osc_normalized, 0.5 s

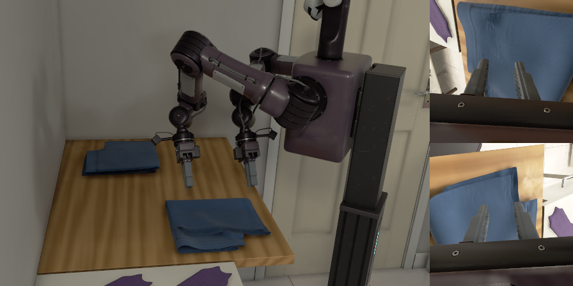R 220 90 123, -38 39 -84, -48 69 54, 34. L 384 204 123, -39 39 -83, 48 -68 -55, 34. Base. Camera -268 1427 813, 39 -84 -37, -89 -44 6

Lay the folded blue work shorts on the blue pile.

[-0.001, -0.011, 0.003, 0.005, 0.004, 0.000, 0.39, -0.001, -0.009, 0.003, 0.000, 0.000, 0.000, 0.38, 0.508, -0.414, 0.039]
